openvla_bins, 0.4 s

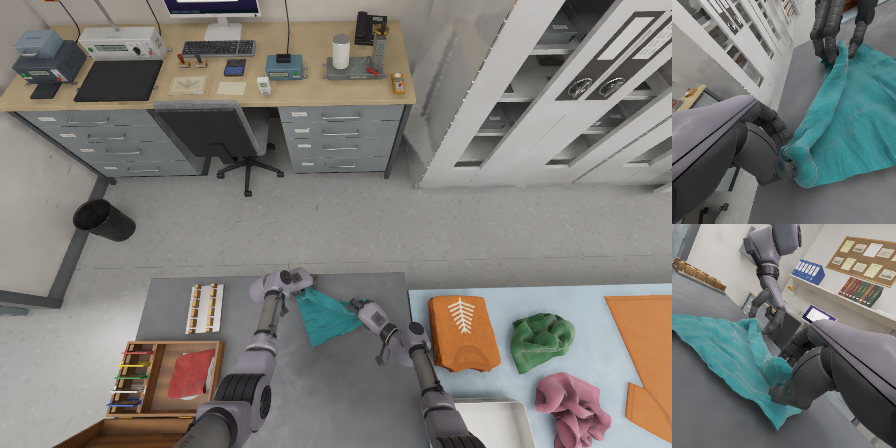R 69 317 938, -40 6 92, -57 -80 -20, 35, tips 15 22 124, 23 72 125, 5 72 125, -11 40 66, -27 38 59. L -114 244 978, 3 44 90, -84 50 -22, 35, tips 15 -22 124, 23 -72 125, 5 -72 125, -11 -40 66, -27 -37 59. Base. Camera 1819, 0 -41 -91

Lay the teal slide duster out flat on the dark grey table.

130 122 116 109 131 123 94 128 128 128 128 128 128 128 128 128 128 128 128 128 128 128 126 123 116 123 132 119 95 128 128 128 128 128 128 128 128 128 128 128 128 128 128 128 128 128 128
